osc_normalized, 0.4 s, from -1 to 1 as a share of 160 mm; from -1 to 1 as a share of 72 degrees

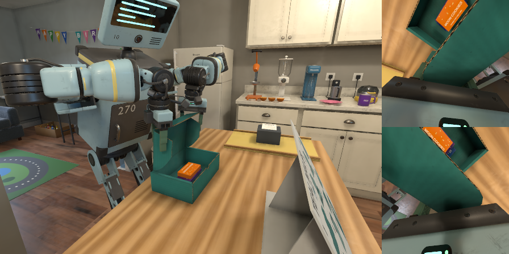R 436 -169 1026, -8 0 -100, 91 -41 -7, 63. L 413 35 1025, -10 -1 -100, -81 -58 9, 62. Base. Camera 892 -590 1274, -58 76 -30, 80 60 -1

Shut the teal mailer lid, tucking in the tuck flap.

[0.192, 0.019, -0.086, -0.013, 0.122, 0.000, -0.13, 0.187, 0.016, -0.085, -0.013, 0.123, -0.003, -0.12, 0.000, 0.000, 0.000]
